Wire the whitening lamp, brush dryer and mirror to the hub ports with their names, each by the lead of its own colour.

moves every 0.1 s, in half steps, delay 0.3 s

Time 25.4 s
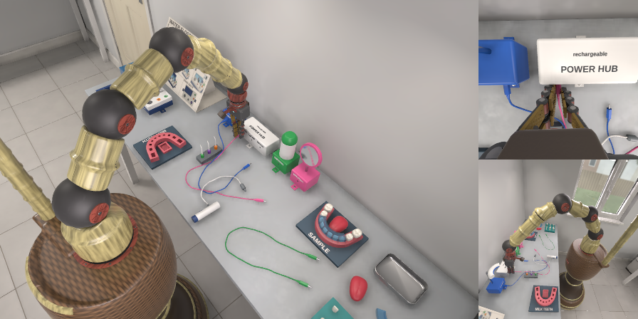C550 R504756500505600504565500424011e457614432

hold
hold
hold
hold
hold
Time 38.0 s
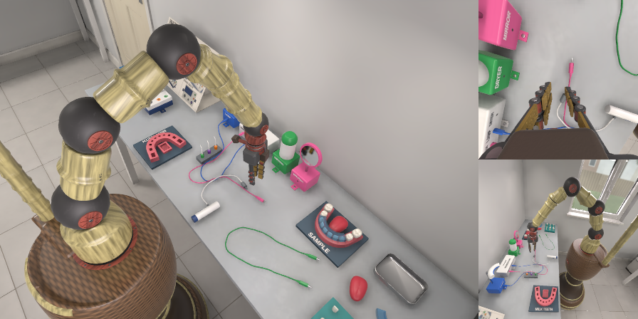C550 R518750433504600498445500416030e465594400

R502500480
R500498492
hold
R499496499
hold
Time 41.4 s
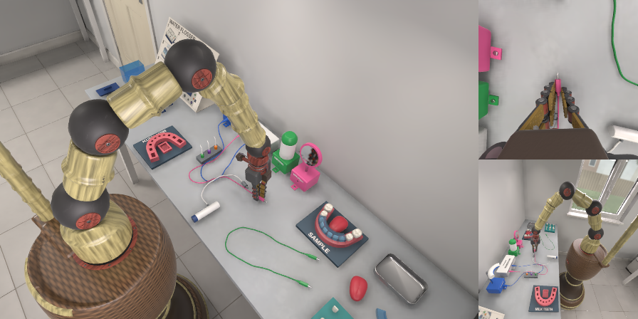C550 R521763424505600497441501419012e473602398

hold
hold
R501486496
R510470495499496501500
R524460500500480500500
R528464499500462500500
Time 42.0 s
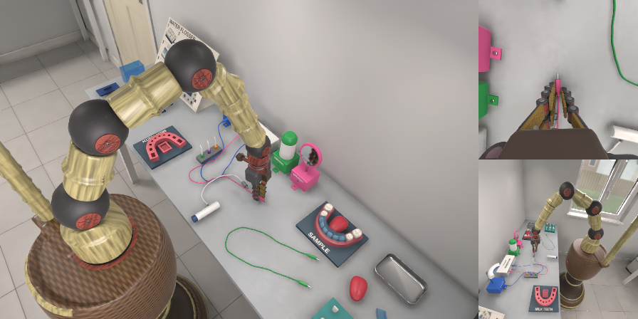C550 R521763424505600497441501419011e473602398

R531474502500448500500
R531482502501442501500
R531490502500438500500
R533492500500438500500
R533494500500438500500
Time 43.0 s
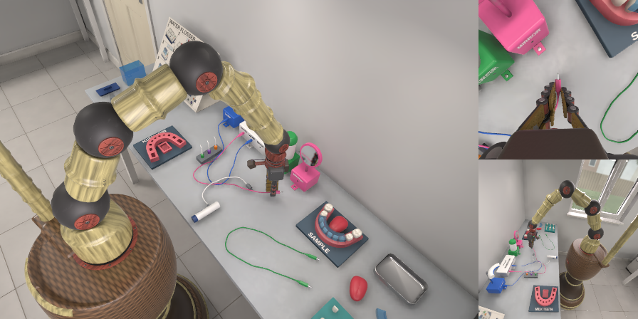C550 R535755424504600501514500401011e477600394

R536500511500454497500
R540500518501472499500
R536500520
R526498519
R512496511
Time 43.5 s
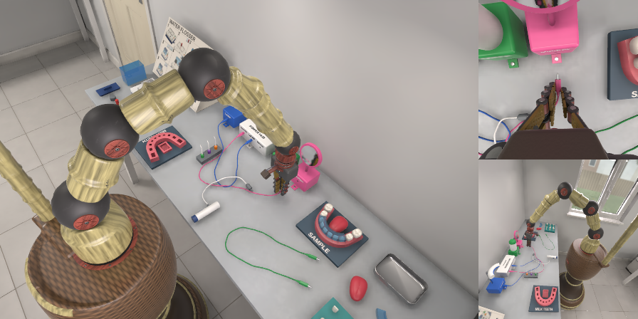C550 R544756426505600504560500420011e481604393

R503496506
hold
hold
R499496499
hold
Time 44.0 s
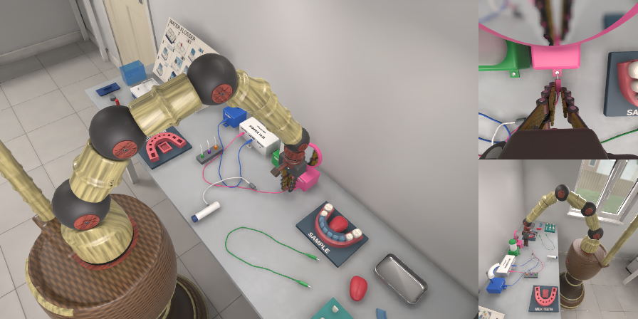C550 R550756430505600505564501423011e484607395

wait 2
R499496504499498499500
R503496508
R506496511499498501500
R507496510
R512496511
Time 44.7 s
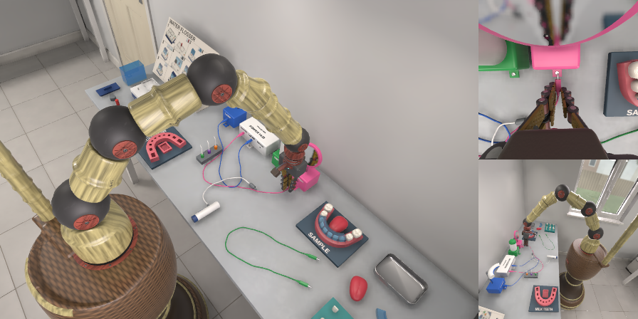C550 R550756430505600505564500424011e484608395

R513494512501500499500
R521492519501500496500
R525492523503500494500
R528490523
R531488526507500493500
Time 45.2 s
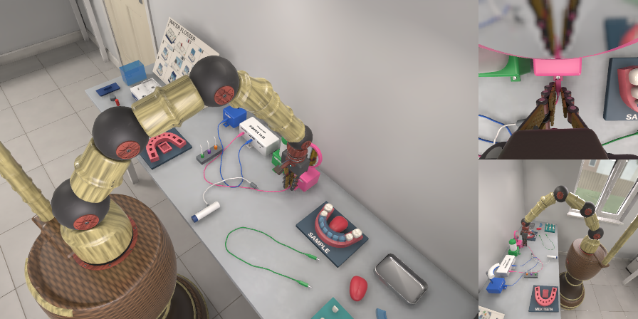C550 R553756432504600504565500424011e486610396

R525490520
R522488518
R518486516
R516486515
R507488507503500494500
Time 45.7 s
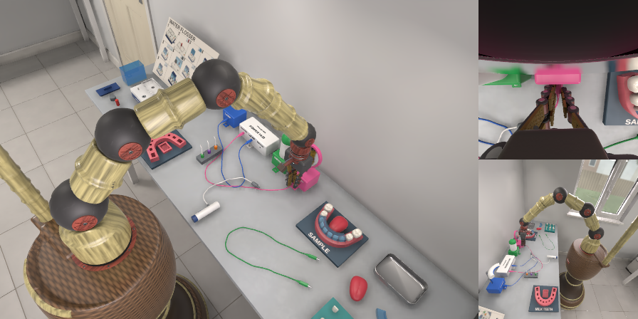C550 R556756434504600504565501424011e487612398

R496492499501500496500
R494492497
R494492497
hold
hold
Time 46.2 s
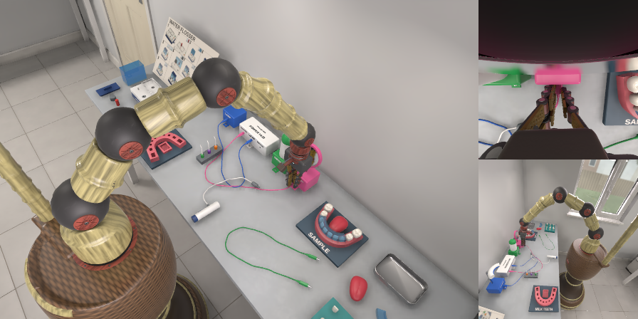C550 R556756434505600504565500424011e487612398

R494494497
R493496496500500500500
R493498496
hold
hold
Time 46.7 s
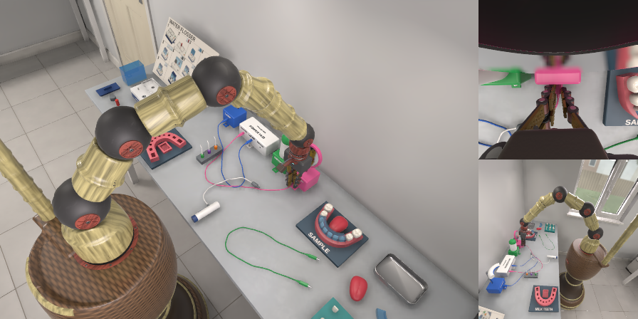C550 R555756434506600504565500424011e486611397

R493498496499500501519
hold
hold
hold
hold
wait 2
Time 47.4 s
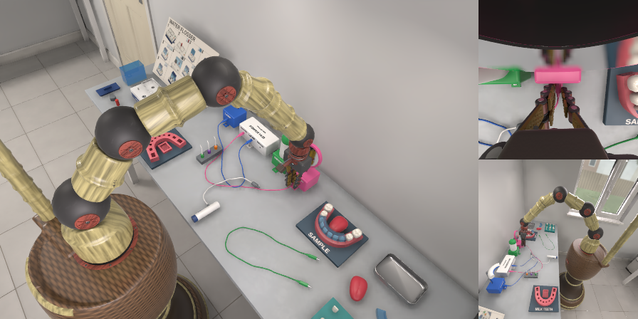C550 R555756434505600504565500424017e486611397

hold
hold
hold
R488480492
R481466482
R476450467
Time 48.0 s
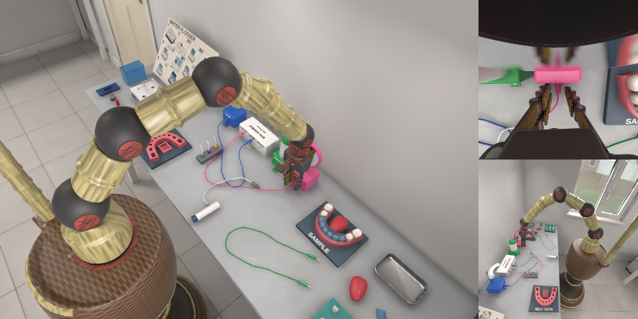C550 R555756434505600504565500424030e486611397

R477448449500504500500
R489452427500522500500
R499464409500540503500
R510480401500554503500
R516490397499560504500
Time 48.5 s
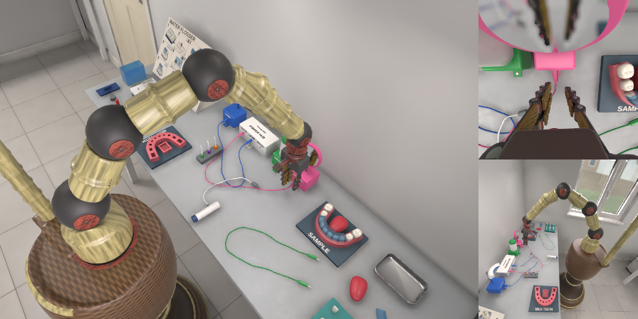C550 R551749428505600504564500423030e481603392

R520494396499562501500
R521496397499562501500
R520498399499562501500
R520502399499562501500
R521508397497562500500
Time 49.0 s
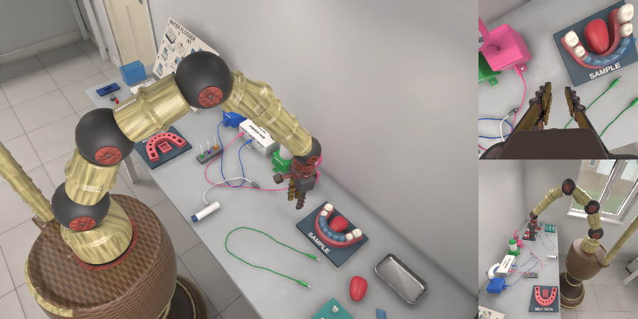C550 R554744403505600502525501403030e482597379

R520514399499558499500
R519520409499544499500
R517520420499526499500
R512516443
R507510463499502499500
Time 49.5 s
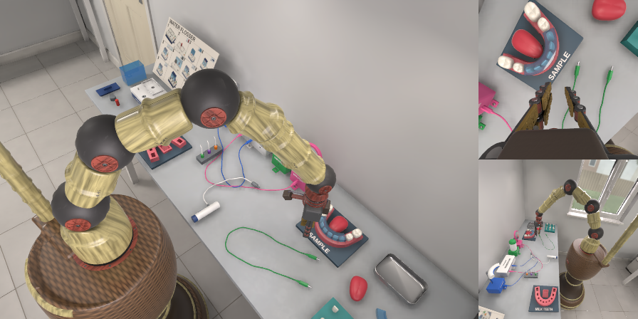C550 R560746377504600499471500404030e486599367

R502502483
R498498493
hold
hold
hold
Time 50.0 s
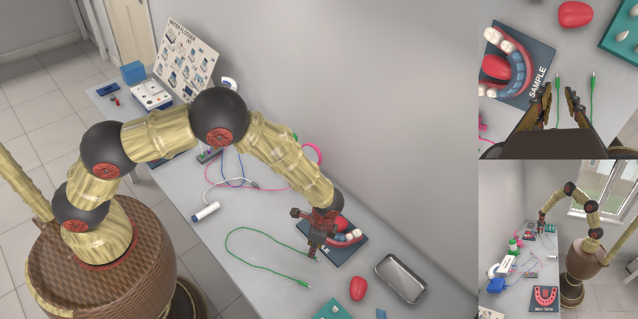C550 R563750364505600498460500408030e489602361

R496516504
R493534507500502500500
R490550507
R493548505
R494540500
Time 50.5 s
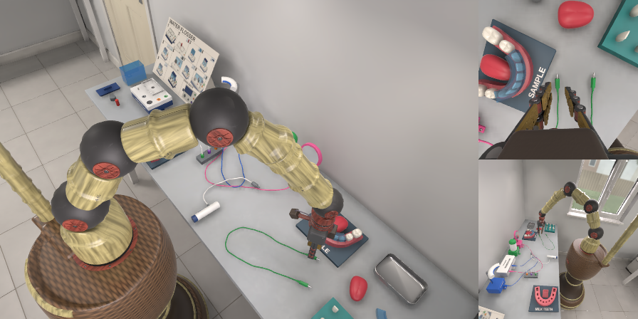C550 R563753364505600498460500408030e490603361

R496526499
R499508499
R497504500499502499470
hold
hold
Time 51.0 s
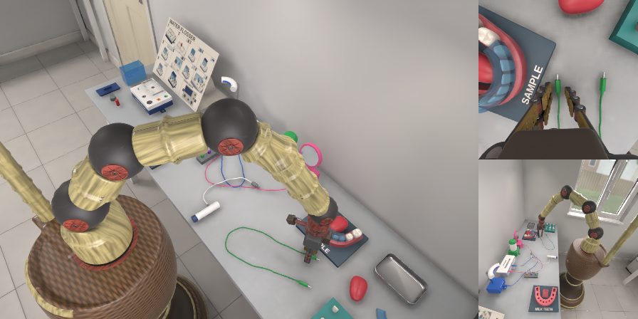C550 R562763365505600498459500409030e494610362

hold
hold
hold
hold
hold
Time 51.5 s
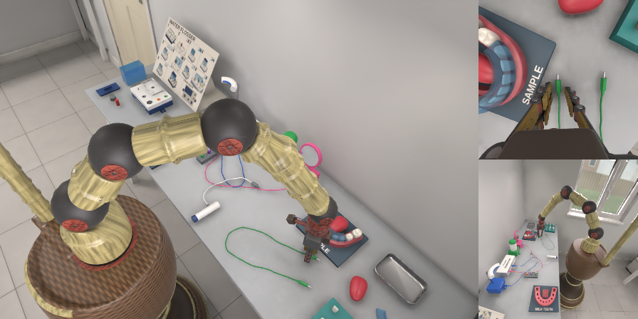C550 R562763365505600498459500409027e494610362

hold
hold
hold
hold
R493484502
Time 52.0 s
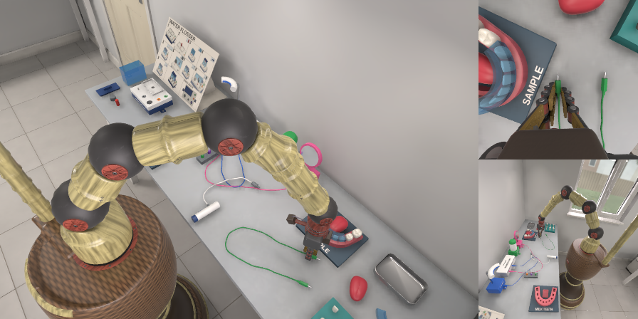C550 R562763365505600498458500409012e494610362

R489466506
R487442518500498500500
R481430529500496500500
R472432551500490500500
R459446571501484501500
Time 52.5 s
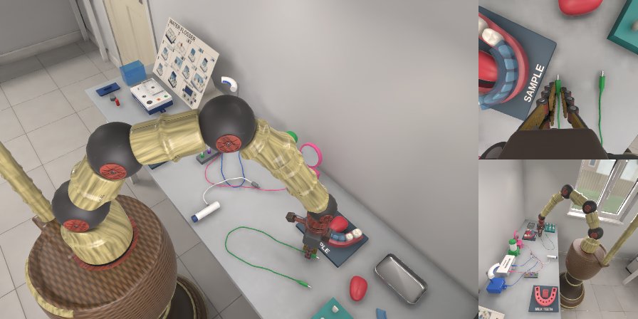C550 R561759366505600497459500409011e493608362

R451460588501476501500
R447472595501468501500
R443484600500464503500
R443494600500464503500
R443500600501464501500
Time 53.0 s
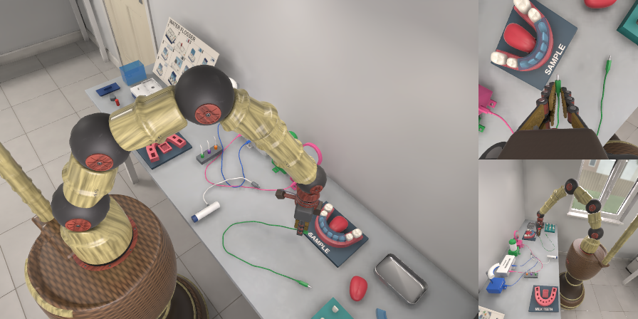C550 R553746383505600498472500404011e483597369

R445504601503464500500
R442504601501464501500
R442506601501464501500
R443504603501464501500
R443506603503466500500
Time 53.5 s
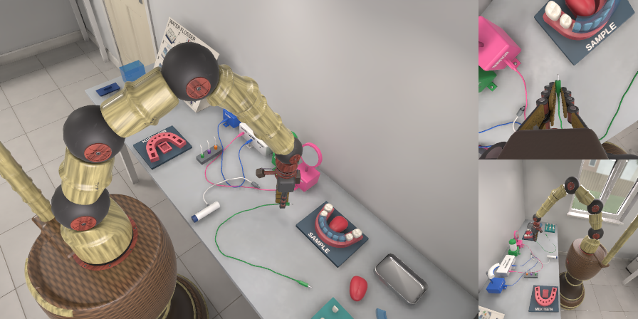C550 R539746408505600500503499400011e475594382

R445504601503466500500
R443504600503464500500
R443504600501464499500
R445506601501464499500
R444508601501466501500
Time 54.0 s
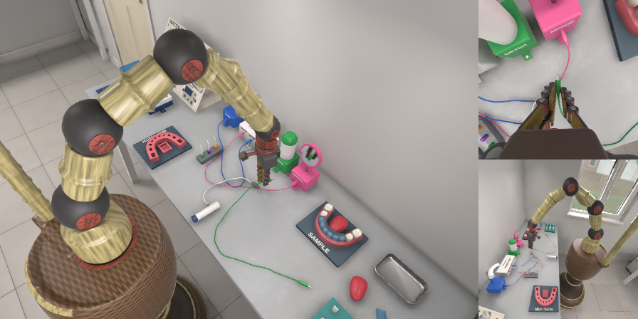C550 R525748434505600501533499406011e469595396

R449510600501468501500
R458518589503474500500
R473522576503482500500
R497522560
R517516549
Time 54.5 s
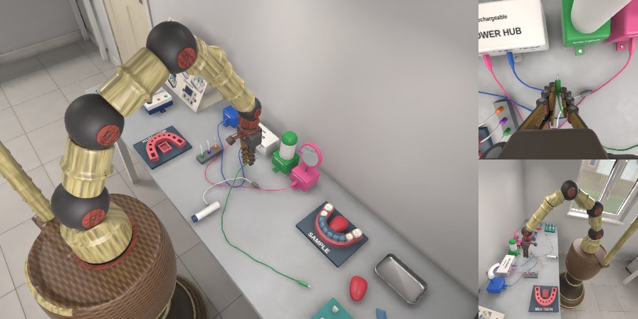C550 R512751460504600502560499420011e462598410

R525510532
R523504519
R514498508
hold
R501496499
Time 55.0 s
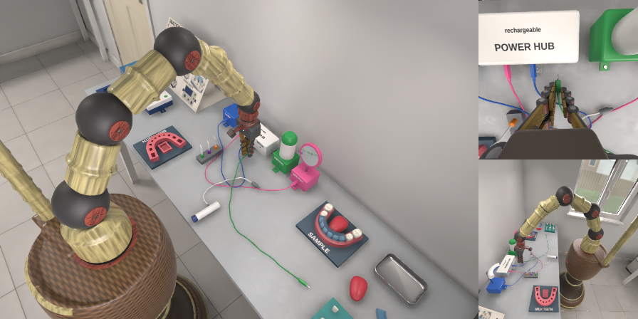C550 R513756473504600503564500423011e463606419

hold
hold
Re509506514
hold
hold
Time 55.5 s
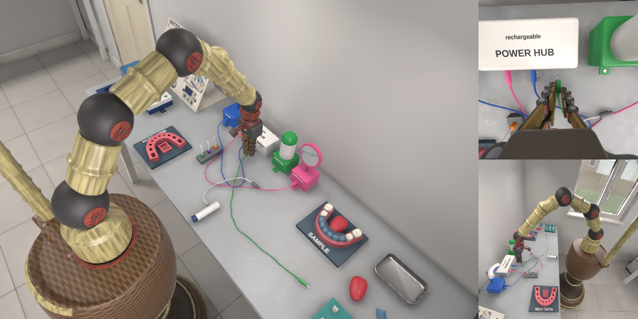C550 R515756474504600503564500423011e464607419

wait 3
R500498497
hold
hold
R500496497
hold
hold
R506496500500498500500
R512496505
R514496508
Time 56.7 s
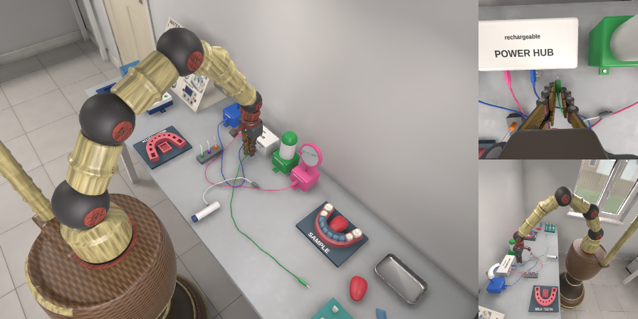C550 R515756474504600503564500423011e464607420

R512498508
R513496509
R515494511
R520492516503500497500
R525494517
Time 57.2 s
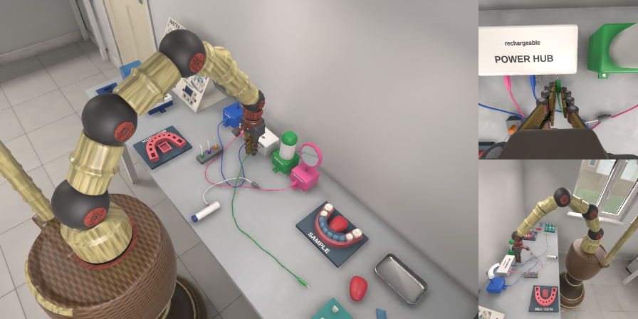C550 R517756475504600503565500424011e466609420

R525492517504500496500
R523490519
R522490518505500494500
R522488518
hold
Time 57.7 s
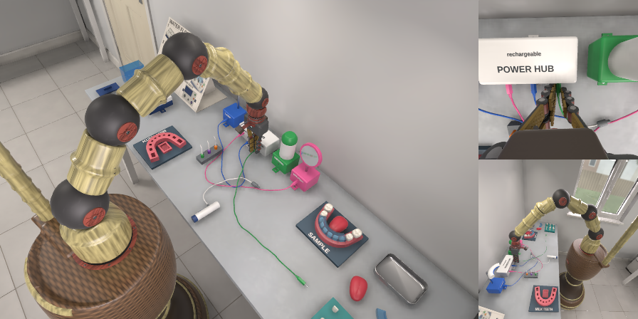C550 R520756478503600503565500424011e467611422

R519486515
R509490505505500494500
R499492499504500496500
R497494497
hold
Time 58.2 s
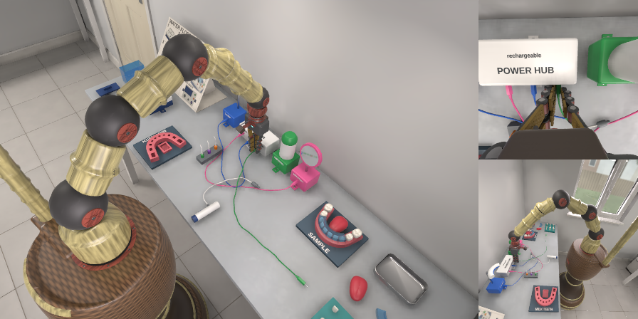C550 R521756478503600502565500424011e468612422

hold
R497494494500500500500
R495496493
hold
hold
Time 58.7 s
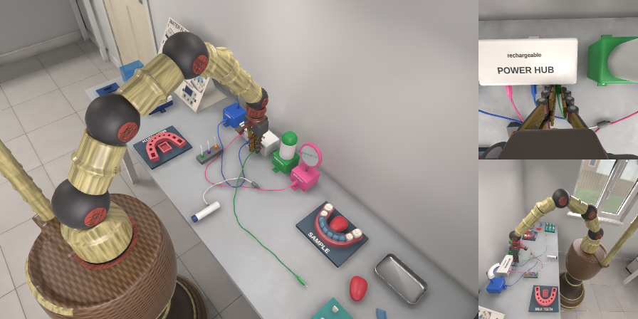C550 R521756478505600504565500424011e467610421

R493496493500500500519
hold
hold
R494496492499500501500
hold
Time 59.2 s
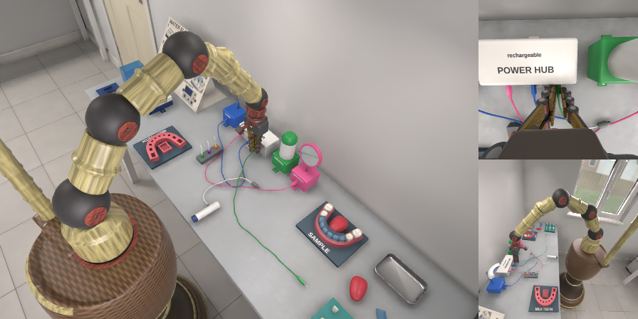C550 R521756478505600504565500424011e467610421

hold
hold
R500498500
hold
hold
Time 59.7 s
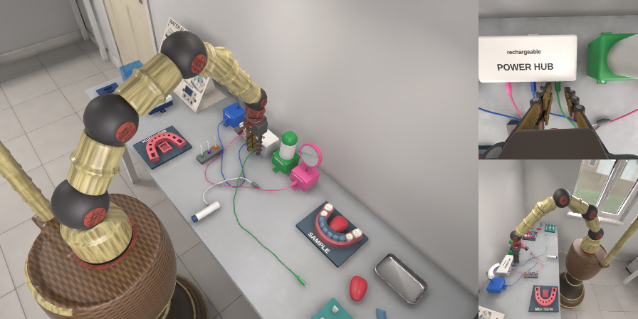C550 R520756477505600504565500424031e467610421

hold
hold
R493484490
R484470482
R480456465
R481454444500502500500
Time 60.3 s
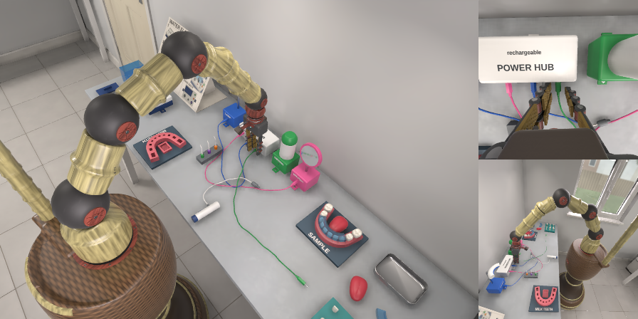C550 R520756478505600503565500424030e467610421

R494460421500508500500
R508472403499518501500
R519486395499528501500
R527494394499536501500
R530500394499538501500
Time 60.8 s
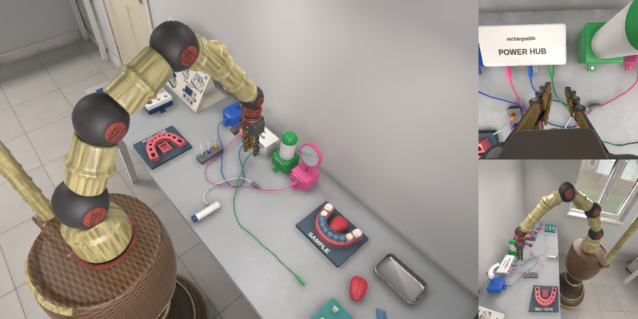C550 R516747467505600504563500423030e463599413

R530502394499540501500
R530502397499540501500
R528502396499540501500
R530500397499540501500
R528502396497540500500
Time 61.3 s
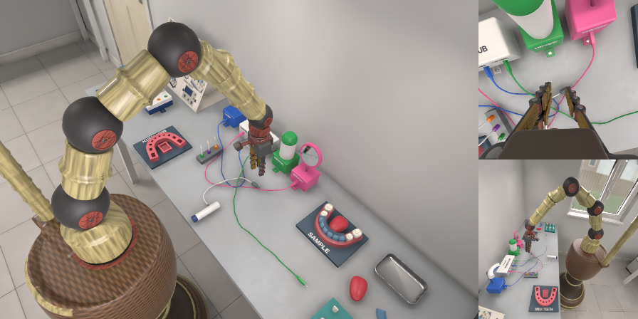C550 R522746441505600502538500407030e466594400

R530500397499538499500
R530502397499538499500
R530502397499540499500
R530502397497540500500
R527502397499540499500
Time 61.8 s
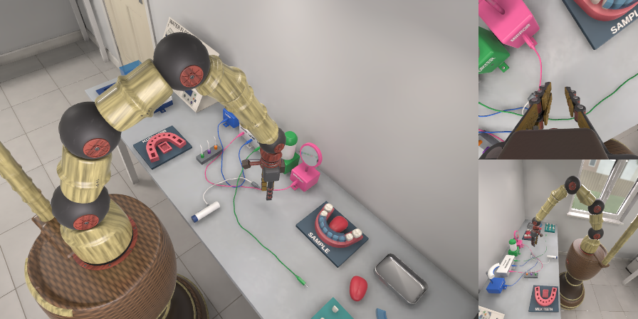C550 R530747415504600500504500400030e471592387

R527502397499540499500
R527502397499540499500
R530500397497538497500
R529500398497538497500
R529500398499538499500
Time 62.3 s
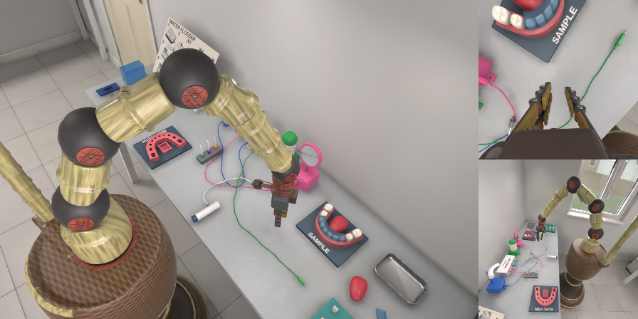C550 R538749389504600499469500405030e476593374

R530500397499536499500
R530500397499532499500
R526502407499520499500
R521500421499510499500
R515498446
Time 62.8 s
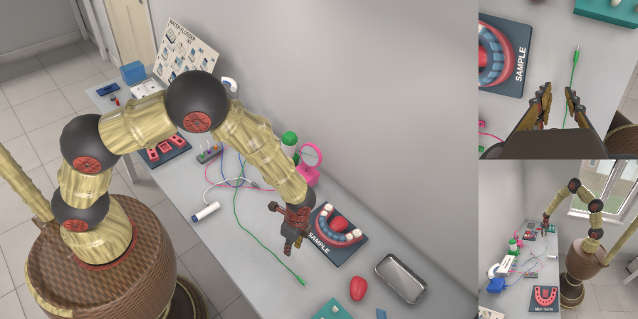C550 R546749363504600497440500420030e481595360

R507498466
R504496484
R501496493
hold
hold
